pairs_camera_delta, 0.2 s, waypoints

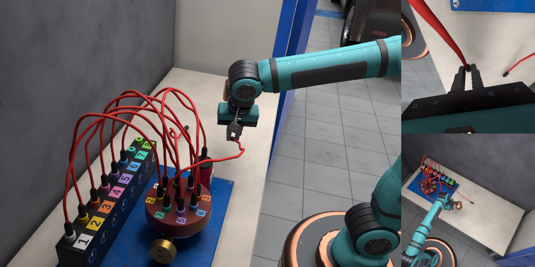R 98 9 1071, -7 64 76, -100 -6 -3, 15. Base. Camera 704, 7 -82 -56

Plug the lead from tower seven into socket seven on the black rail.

position x=-30 y=-37 z=-29 rotation rx=-12.0 ry=-1.9 rz=-1.0 grip=-15 | base forward=+0 left=+0 turn_left=+0.0
